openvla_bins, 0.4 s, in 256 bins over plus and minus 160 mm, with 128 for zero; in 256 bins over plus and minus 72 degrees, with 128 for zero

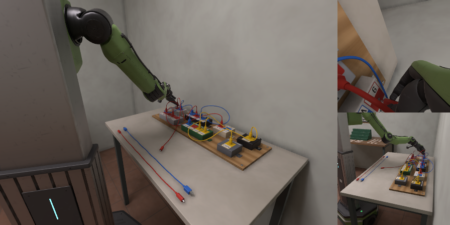R 61 -66 1222, 74 54 39, -33 -21 92, 1, tips 15 36 124, 16 59 125, 7 44 64, -10 38 59. Base. Camera 1258, -2 -93 -36

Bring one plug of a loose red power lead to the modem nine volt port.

129 132 130 128 128 128 0 128 128 128 128 128 128 128 128 128 128 128 128 128 128 128
